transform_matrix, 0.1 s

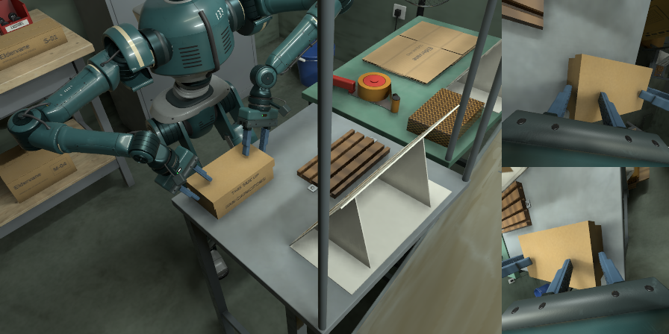R 390 -253 79, 16 46 -87, 14 -89 -44, 49. L 379 -59 79, 21 -44 -87, -5 -90 44, 50. Base. Camera 1148 -584 890, -61 40 -69, 63 77 -11
right matrix: 0.977 0.144 0.159 0.390 0.056 -0.885 0.462 -0.253 0.208 -0.442 -0.872 0.079; gripper: 0.049
left matrix: 0.977 -0.046 0.207 0.379 0.052 -0.895 -0.442 -0.059 0.206 0.443 -0.873 0.079; gripper: 0.050
base: 0.000 0.000 0.000

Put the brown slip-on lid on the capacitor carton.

right matrix: 0.977 0.144 0.159 0.390 0.055 -0.885 0.463 -0.253 0.208 -0.443 -0.872 0.076
left matrix: 0.977 -0.046 0.208 0.379 0.052 -0.895 -0.442 -0.060 0.206 0.443 -0.872 0.076
